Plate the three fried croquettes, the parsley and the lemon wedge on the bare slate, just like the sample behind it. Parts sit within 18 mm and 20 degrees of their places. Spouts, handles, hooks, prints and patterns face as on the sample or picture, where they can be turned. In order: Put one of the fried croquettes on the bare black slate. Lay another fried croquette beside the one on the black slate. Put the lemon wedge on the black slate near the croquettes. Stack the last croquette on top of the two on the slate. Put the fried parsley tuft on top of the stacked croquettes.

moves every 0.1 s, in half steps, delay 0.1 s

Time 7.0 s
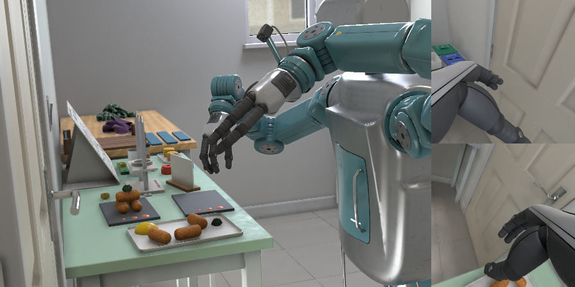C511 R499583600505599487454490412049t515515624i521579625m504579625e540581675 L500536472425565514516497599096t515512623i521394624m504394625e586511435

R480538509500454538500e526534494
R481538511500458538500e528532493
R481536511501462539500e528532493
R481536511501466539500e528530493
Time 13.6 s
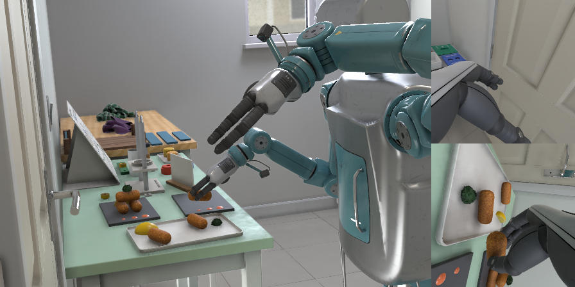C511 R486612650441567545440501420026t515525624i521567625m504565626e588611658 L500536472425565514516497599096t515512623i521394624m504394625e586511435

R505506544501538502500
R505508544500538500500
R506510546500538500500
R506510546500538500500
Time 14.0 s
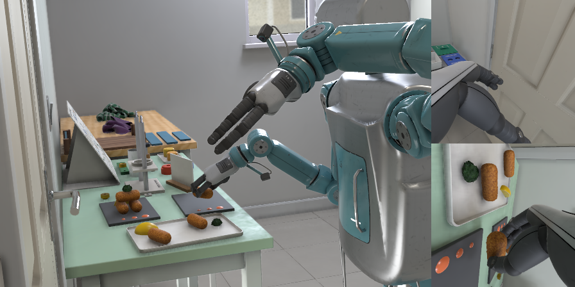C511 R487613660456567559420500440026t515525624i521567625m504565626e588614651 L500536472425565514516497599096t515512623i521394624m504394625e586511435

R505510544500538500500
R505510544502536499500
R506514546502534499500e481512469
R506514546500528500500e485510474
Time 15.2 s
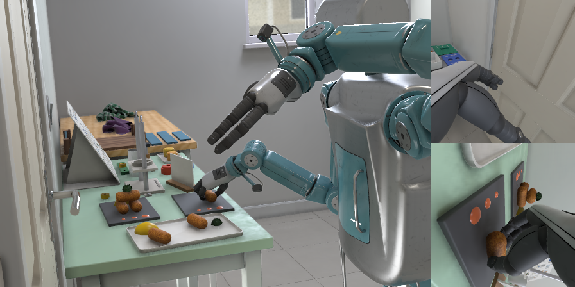C511 R491623681482567572403501475026t515525624i521567625m504565626e587617644 L500536472425565514516497599096t515512623i521394624m504394625e586511435

hold
R500502500t500504499i499497499
Rt500501500i500499500m500499500
Rt500499500i500501500m500501500
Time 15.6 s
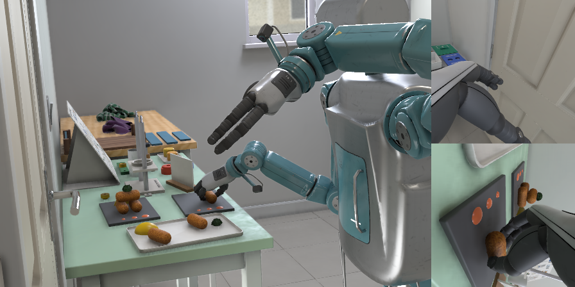C511 R491623681482567572403501475027t515524624i521567625m504565625e587617644 L500536472425565514516497599096t515512623i521394624m504394625e586511435

Rt500499500i500502500m500502500
R500492500t500498500i500502500m500503500
R498480496t500498500i500503500m500503500
R491466482t500495500i500506500m500507500
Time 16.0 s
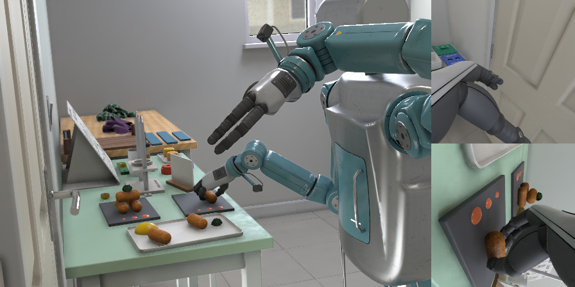C511 R491621681482567572403501475032t515522625i521569626m504568626e586617644 L500536472425565514516497599096t515512623i521394624m504394625e586511435

R487462464500496500500t500493500i500508500m500509500
R477466438500490500500t500495500
R470474417502486499500i500503500
R463480403503484501500e464502484
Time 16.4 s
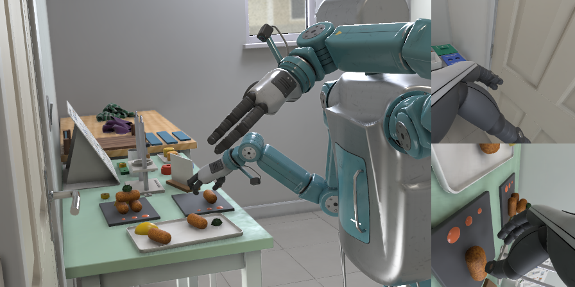C511 R486615668477567571405501469046t515517625i521577626m504577626e579618642 L500536472425565514516497599096t515512623i521394624m504394625e586511435

R462486396501484502500e465500492
R462494396500484500500
R462498396500482500500e459498484
R461500394500482500500e459496488
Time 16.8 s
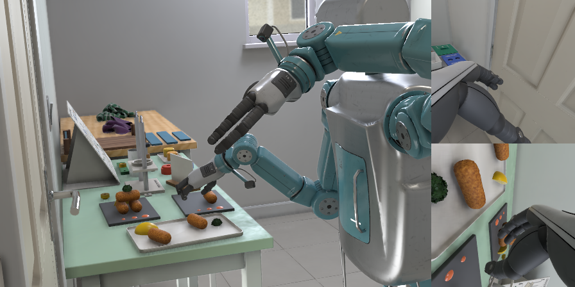C511 R478613646469566568410501457046t515516625i521577626m504577626e571618639 L500536472425565514516497599096t515512623i521394624m504394625e586511435

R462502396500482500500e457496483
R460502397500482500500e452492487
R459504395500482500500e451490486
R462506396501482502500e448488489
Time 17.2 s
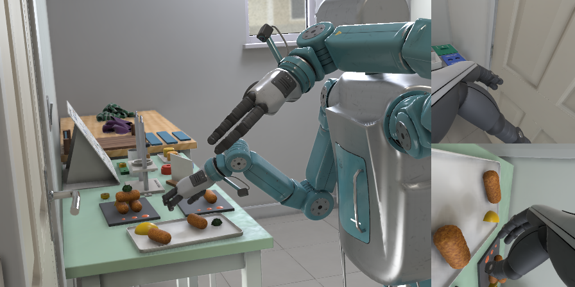C511 R469613623460566564416502446046t515516625i521577626m504577626e561616635 L500536472425565514516497599096t515512623i521394624m504394625e586511435

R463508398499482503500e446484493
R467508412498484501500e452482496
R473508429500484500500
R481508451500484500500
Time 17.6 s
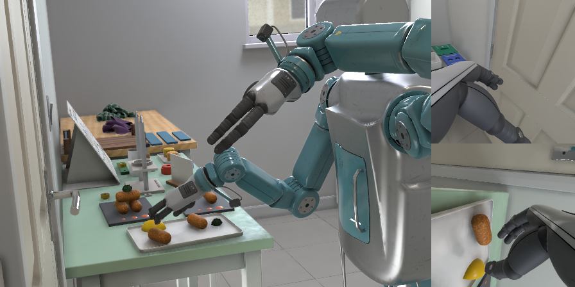C511 R462615604453565560422501437046t515516625i521577626m504577626e551613633 L500536472425565514516497599096t515512623i521394624m504394625e586511435

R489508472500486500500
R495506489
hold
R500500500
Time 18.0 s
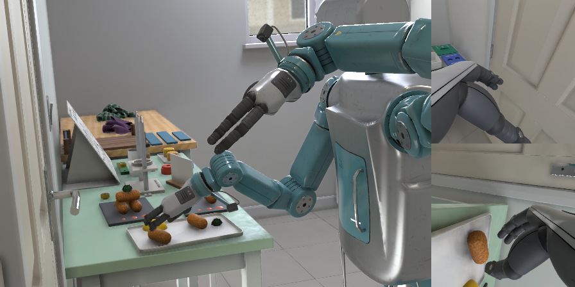C511 R460616600449565557426501432046t515516625i521577626m504577626e550613632 L500536472425565514516497599096t515512623i521394624m504394625e586511435

hold
R498502501
R494514507
R492526511500498500500
R492534511
R494532507
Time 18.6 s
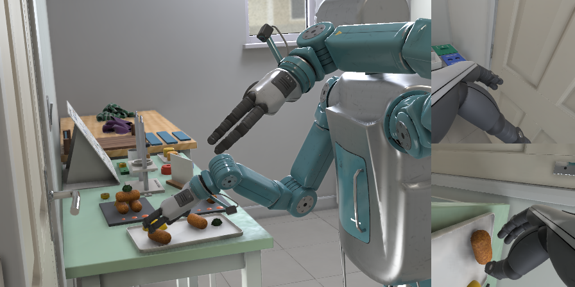C511 R459619602449565556427501432046t515516625i521577626m504577626e552613634 L500536472425565514516497599096t515512623i521394624m504394625e586511435

R497526504
R499518503498500501500
hold
R500502500
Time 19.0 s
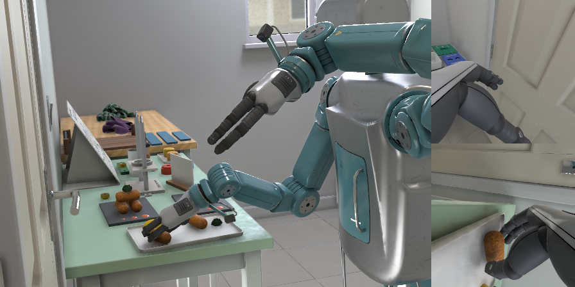C511 R459624602448565556427501432046t515516625i521577626m504577626e553614635 L500536472425565514516497599096t515512623i521394624m504394625e586511435

hold
hold
R500502500t501507500i500494500m500494500
Rt501513500i500488500m500488500
Rt500513500i500487500m500487500
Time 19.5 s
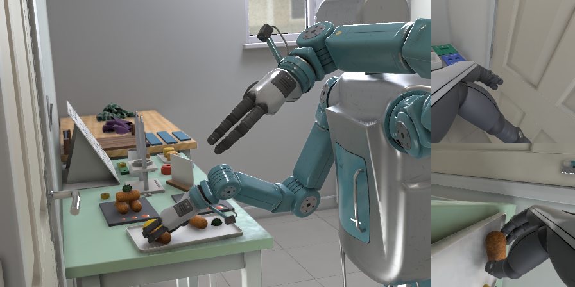C511 R459625602448565556427500432034t515522625i521571626m504571626e554614635 L500536472425565514516497599096t515512623i521394624m504394625e586511435

Rt500503499i500497499m500499499
Rt500504499i500498499m500501499
Rt501508498i500496499m500498499
hold
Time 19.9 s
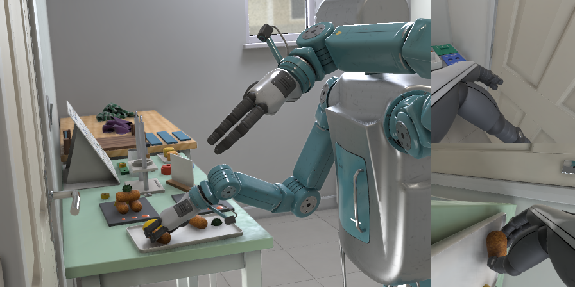C511 R459625602448565556427500432028t515526624i522568626m504568625e554614635 L500536472425565514516497599096t515512623i521394624m504394625e586511435

Rt500506499i499495499
R500492500i499495499
R500480504
R505468520
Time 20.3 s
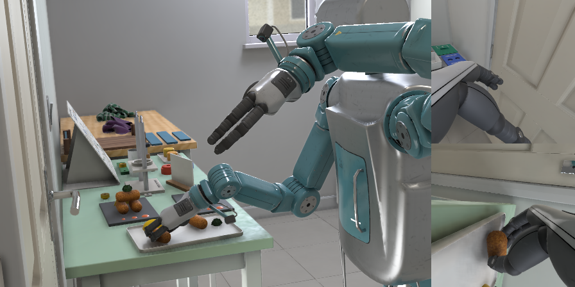C511 R459623603448565556427501432027t515526624i521567626m504567625e553614635 L500536472425565514516497599096t515512623i521394624m504394625e586511435

R511462537500504500500
R515466559499510498500
R519474577500516500500
R521482587500518500500
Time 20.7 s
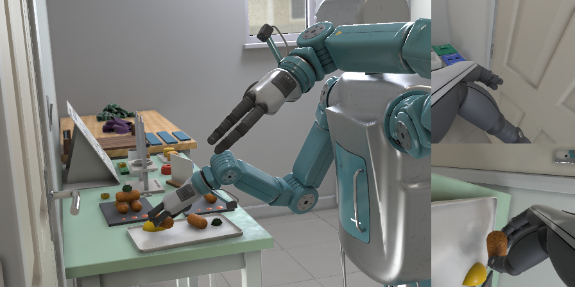C511 R462616615452565559423500436027t515526624i521567626m504567625e554613641 L500536472425565514516497599096t515512623i521394624m504394625e586511435

R524488588502520499500
R523492591502520499500
R523496591500518500500
R523500591500518500500
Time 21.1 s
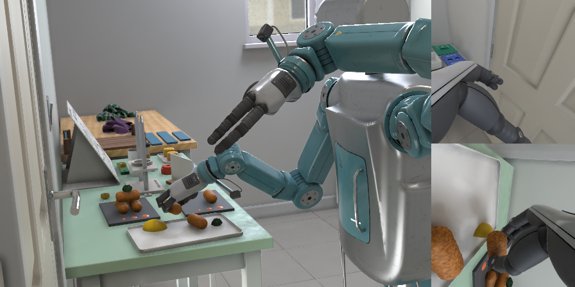C511 R467614634461565565415501447027t515526624i521567626m504567625e560612650 L500536472425565514516497599096t515512623i521394624m504394625e586511435

R522502589500520500500
R522504589502520499500
R522506589502518499500
R521506587500518500500
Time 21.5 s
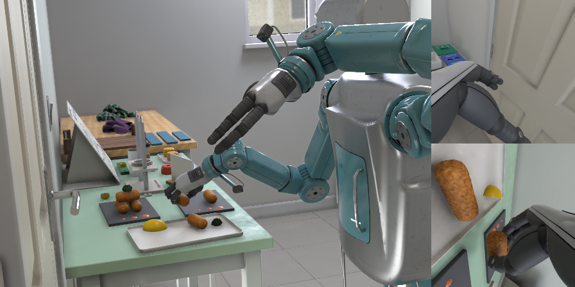C511 R472615654470565570409501460027t515526624i521567626m504567625e567610658 L500536472425565514516497599096t515512623i521394624m504394625e586511435

R521508583501518502500
R520512575500520500500
R516514567502518499500
R513516556502512499500
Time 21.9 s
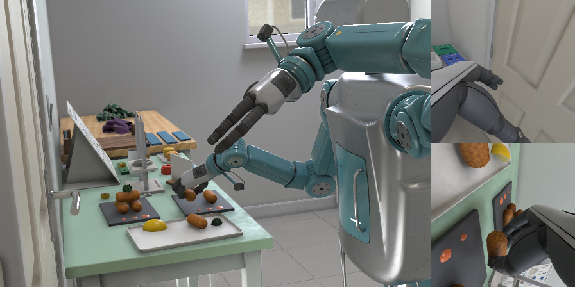C511 R476617670480565573404501472027t515526624i521567626m504567625e573608662 L500536472425565514516497599096t515512623i521394624m504394625e586511435

R512518543500506500500
R509520529
R507520519
R502516510
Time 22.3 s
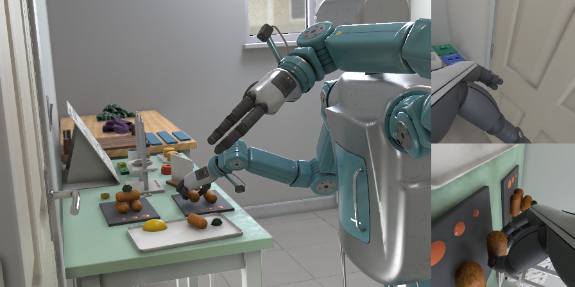C511 R478622677481565573403501475027t515526624i521567626m504567625e577608664 L500536472425565514516497599096t515512623i521394624m504394625e586511435

R500512504
R500506500
hold
hold
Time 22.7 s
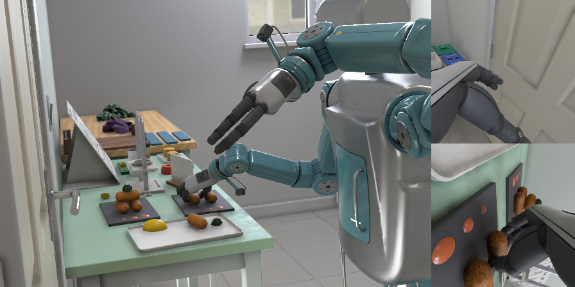C511 R479623678481565574403501475027t515526624i521567626m504567625e578608664 L500536472425565514516497599096t515512623i521394624m504394625e586511435

hold
R500502500t501503500i500498500m500499500
Rt499500500i500499500m500499500
Rt500499500i500501500m500501500
R500498500t500498500i500502500m500502500
R499490498t500498500i500503500m500503500
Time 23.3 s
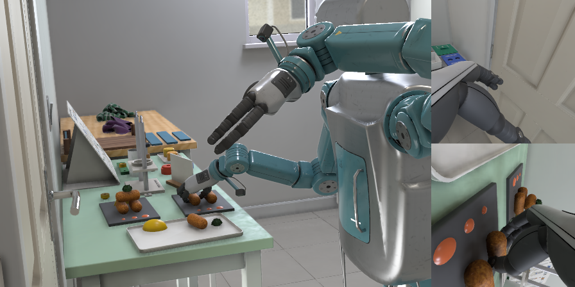C511 R479623678481565574403501475029t515524625i521568626m504568626e578608664 L500536472425565514516497599096t515512623i521394624m504394625e586511435

R497480495t500497500i500503500m500503500
R494472483i500503500m500503500
R488470470500496500500t500499500
R486474460498486501500
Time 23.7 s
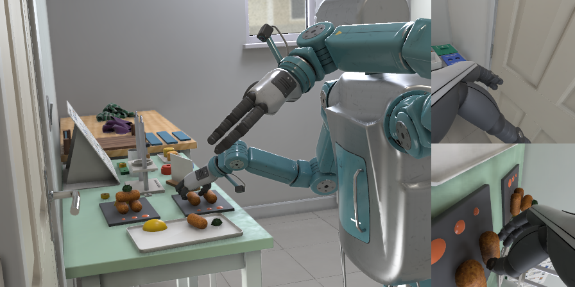C511 R478619675481565573403501474036t515521625i521572626m504571626e575608664 L500536472425565514516497599096t515512623i521394624m504394625e586511435

R485482454498476501500
R485486454498468501500i500499500
R485488454496464502500
R485492454496462502500
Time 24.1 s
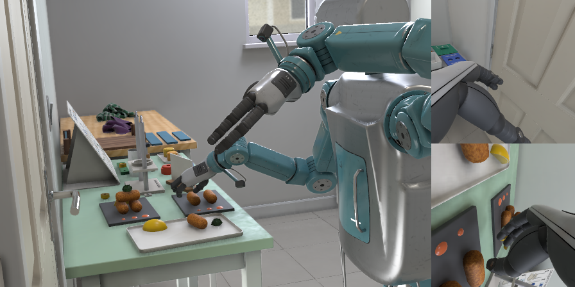C511 R474615665467566568410500457036t515521625i521572626m504572626e574605667 L500536472425565514516497599096t515512623i521394624m504394625e586511435

R483494455496462502500
R483494455496464500500
R483494455496464500500
R481496456496462502500
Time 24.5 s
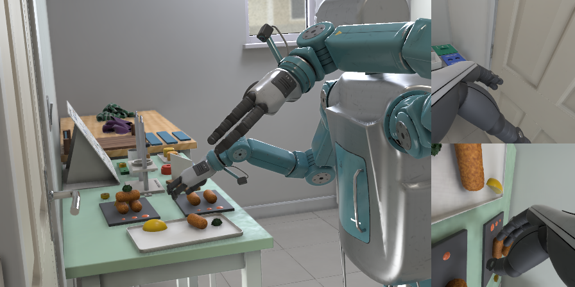C511 R470613655450567555425498434036t515521625i521572626m504572626e573600673 L500536472425565514516497599096t515512623i521394624m504394625e586511435

R481498456496462502500
R481496456496462502500
R482498453496462500500
R480500454494464501500
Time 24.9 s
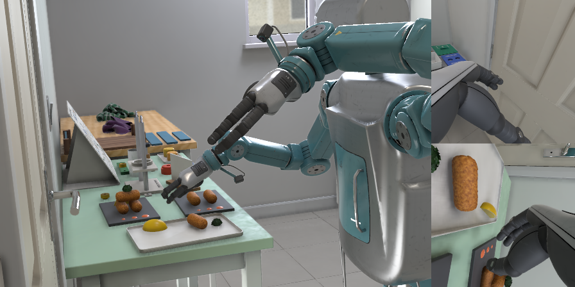C511 R465613645437568537446496416036t515522625i521572626m504572626e569593679 L500536472425565514516497599096t515512623i521394624m504394625e586511435

R481502456495464503500
R479502457496462502500
R479504457496462502500
R479508459496464500500e462486498
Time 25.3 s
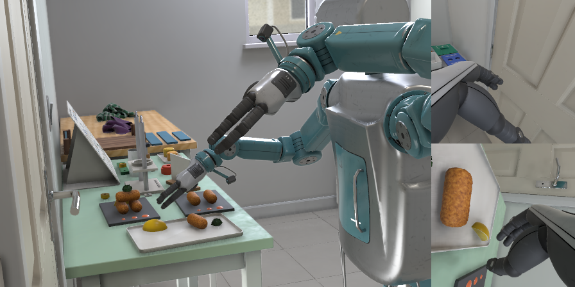C511 R461613634429568517471493405036t515522625i521572626m504572626e562587682 L500536472425565514516497599096t515512623i521394624m504394625e586511435

R479512461496466500500
R484514470496472502500
R489514481498482501500
R494508492500490500500
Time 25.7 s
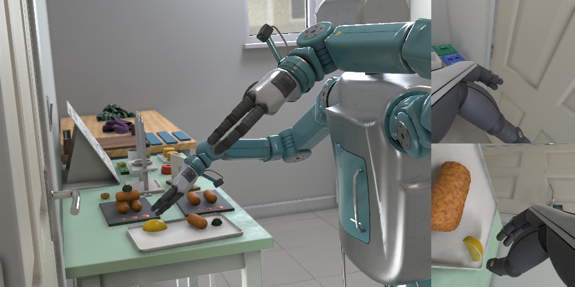C511 R457616627426568499492490401036t515522625i521572626m504572626e556587680 L500536472425565514516497599096t515512623i521394624m504394625e586511435

hold
hold
hold
R495516498t500498500i500503500m501502500
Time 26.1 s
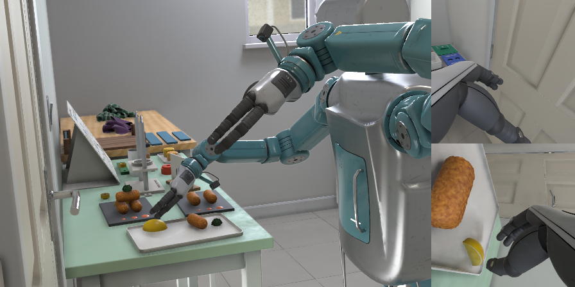C511 R456616626426568497495490401036t515522625i521572626m504572626e556588679 L500536472425565514516497599096t515512623i521394624m504394625e586511435

R488530499
R487536500497500499500
R491534500
R496526500
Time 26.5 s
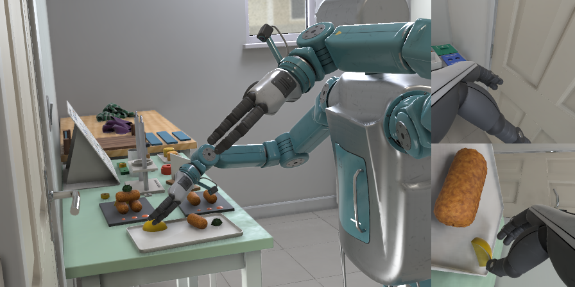C511 R454622626427568496495489401040t515520625i521574626m504574626e555591676 L500536472425565514516497599096t515512623i521394624m504394625e586511435

R500518500
R500510500
R500504500
hold
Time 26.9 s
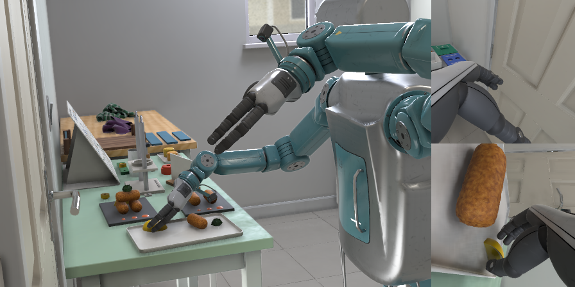C511 R454626625427568496495489401040t515520625i521575626m504574626e555592675 L500536472425565514516497599096t515512623i521394624m504394625e586511435

hold
R500500500t501507500i500492500m500494500
R500502500t501513500i500486500m500488500
Rt500513499i500489499m500487499
Rt500506499i500495499m500497499
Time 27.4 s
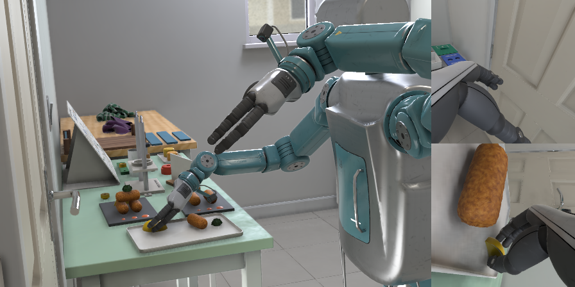C511 R454626626427568496495489401021t515529625i521565626m504564626e555592675 L500536472425565514516497599096t515512623i521394624m504394625e586511435

Rt500504498i500496498m500501499
Rt501505499i500494499m500501500
Ri500494499
hold
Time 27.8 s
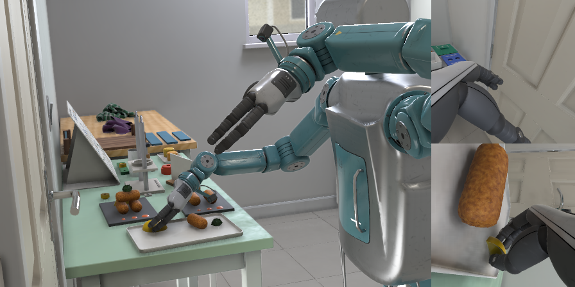C511 R454626625427568496495489401020t515529624i522564626m504564625e555592675 L500536472425565514516497599096t515512623i521394624m504394625e586511435

R500498500
R501492502
R501484506
R504478514500502500500
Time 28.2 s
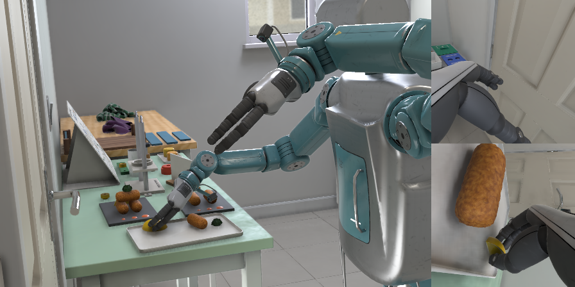C511 R454624626427568496495489401019t515530625i522564626m504563625e555591676 L500536472425565514516497599096t515512623i521394624m504394625e586511435

R508476523500506500500
R511480528500514500500
R510482531500526500500
R511486528500534500500
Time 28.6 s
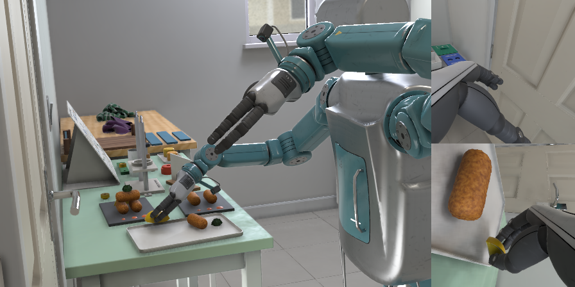C511 R456620632427568504484489402019t515530625i522564626m504563625e559588680 L500536472425565514516497599096t515512623i521394624m504394625e586511435

R510488526500536500500t502505499
R511488528500538500500
R509488529500540500500
R510490531500540500500
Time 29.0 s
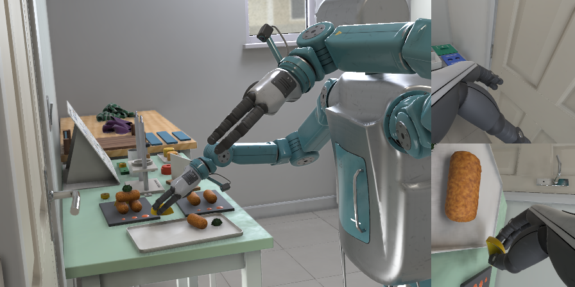C511 R458617639431568524458489410019t515529625i522564626m504563625e564592679 L500536472425565514516497599096t515512623i521394624m504394625e586511435

R508490531501540502500
R509492533501540502500
R511492532500540500500
R510492531500540500500
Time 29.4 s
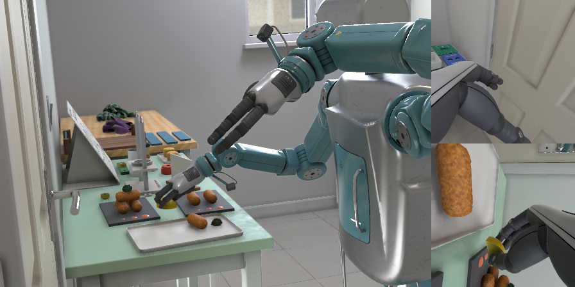C511 R461615646440568543434489426019t515529625i522564626m504563625e568601672 L500536472425565514516497599096t515512623i521394624m504394625e586511435

R508492531500540500500
R508492531502540499500e494534450
R508494531502540499500e490530451
R507494530500538500500e486524456
